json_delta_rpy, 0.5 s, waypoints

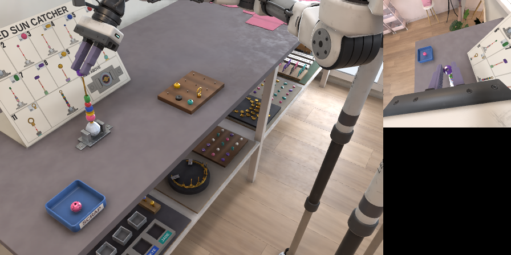R 824 -4 227, 33 66 -67, 89 -45 -1, 21. Camera 448 711 696, 10 -75 -65, -99 -16 3

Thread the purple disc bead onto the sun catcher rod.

{"arm": {"position": {"x": -0.9, "y": -0.5, "z": -5.1}, "grip": 0.00}}
